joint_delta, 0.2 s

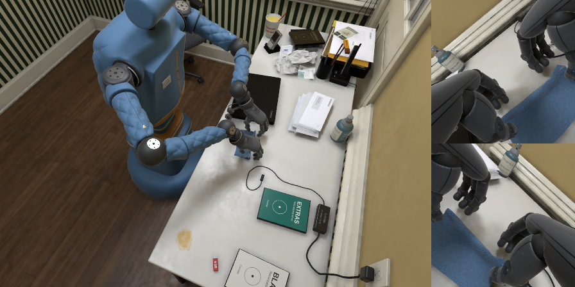R joints 95 44 -102 103 -127 48 -122, 605 -161 39, -2 6 -100, 95 31 0, 35, tips 17 20 124, 26 72 124, 6 72 124, -15 73 121. L joints 79 10 -82 89 32 -81 77, 591 -44 40, 1 -6 -100, -100 6 -1, 36, tips 17 -21 124, 26 -73 125, 6 -73 125, -15 -73 121. Torso joints 241. Camera 709 -804 1025, -21 52 -82, 93 38 0

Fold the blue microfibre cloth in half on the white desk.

R514512496528507507474499t500499500i500500500m500500500r500500501 L511502499523514490475501t500500500i500499500m500500500r500500500
